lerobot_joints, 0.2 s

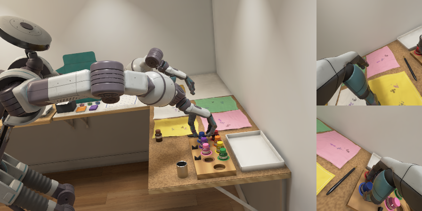R joints -42 139 53 95 59 -51 84, 867 -236 69, 1 1 -100, 98 -22 1, 42, tips 21 25 154, 30 87 155, 6 87 154. L joints 90 20 -43 96 29 -98 42, 854 47 187, 0 0 -100, -100 0 0, 119, tips 22 14 152, 30 -130 154, 6 -130 154. Torso joints 375. Base. Camera 414 -1594 759, 17 92 -34, 97 -23 -13
{"right_j1.pos": -42.2, "right_j2.pos": 139.1, "right_j3.pos": 52.8, "right_j4.pos": 95.3, "right_j5.pos": 58.7, "right_j6.pos": -50.6, "right_j7.pos": 84.4, "right_grip.pos": 35, "right_thumb_x.pos": 21.1, "right_thumb_y.pos": 24.6, "right_thumb_z.pos": 153.5, "right_index_x.pos": 29.9, "right_index_y.pos": 86.8, "right_index_z.pos": 154.8, "right_middle_x.pos": 5.9, "right_middle_y.pos": 86.8, "right_middle_z.pos": 154.4, "left_j1.pos": 90.1, "left_j2.pos": 20.1, "left_j3.pos": -42.6, "left_j4.pos": 95.8, "left_j5.pos": 29.2, "left_j6.pos": -98.2, "left_j7.pos": 42.4, "left_grip.pos": 100, "left_thumb_x.pos": 21.6, "left_thumb_y.pos": 13.5, "left_thumb_z.pos": 151.9, "left_index_x.pos": 29.9, "left_index_y.pos": -129.6, "left_index_z.pos": 153.6, "left_middle_x.pos": 5.8, "left_middle_y.pos": -130.2, "left_middle_z.pos": 154.5, "t1.pos": 375.2, "forward.pos": 0.0, "left.pos": 0.0, "turn_left.pos": 0.0}

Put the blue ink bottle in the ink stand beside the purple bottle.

{"right_j1.pos": -42.2, "right_j2.pos": 139.1, "right_j3.pos": 52.8, "right_j4.pos": 95.3, "right_j5.pos": 58.7, "right_j6.pos": -50.6, "right_j7.pos": 84.4, "right_grip.pos": 36, "right_thumb_x.pos": 21.2, "right_thumb_y.pos": 25.2, "right_thumb_z.pos": 153.0, "right_index_x.pos": 29.9, "right_index_y.pos": 88.9, "right_index_z.pos": 154.8, "right_middle_x.pos": 5.9, "right_middle_y.pos": 89.1, "right_middle_z.pos": 154.4, "left_j1.pos": 90.1, "left_j2.pos": 20.0, "left_j3.pos": -42.6, "left_j4.pos": 95.7, "left_j5.pos": 29.2, "left_j6.pos": -98.2, "left_j7.pos": 42.4, "left_grip.pos": 100, "left_thumb_x.pos": 21.6, "left_thumb_y.pos": 13.5, "left_thumb_z.pos": 151.9, "left_index_x.pos": 29.9, "left_index_y.pos": -129.6, "left_index_z.pos": 153.6, "left_middle_x.pos": 5.8, "left_middle_y.pos": -130.2, "left_middle_z.pos": 154.5, "t1.pos": 375.2, "forward.pos": 0.0, "left.pos": 0.0, "turn_left.pos": 0.0}
